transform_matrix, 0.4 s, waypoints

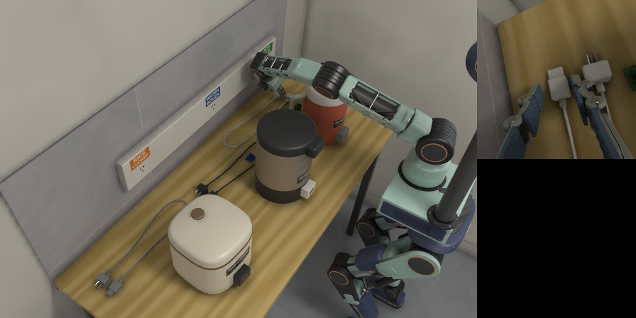R 697 -208 45, 5 -58 -82, -99 7 -11, 40. Base. Camera -52 1164 1273, 39 -57 -73, -82 -57 1
matrix: -0.119 -0.992 0.047 0.697 -0.814 0.070 -0.577 -0.208 0.569 -0.106 -0.816 0.045; gripper: 0.040
base: 0.000 0.000 0.000

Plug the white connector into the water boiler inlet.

matrix: -0.118 -0.992 0.046 0.700 -0.814 0.070 -0.576 -0.209 0.568 -0.106 -0.816 0.031
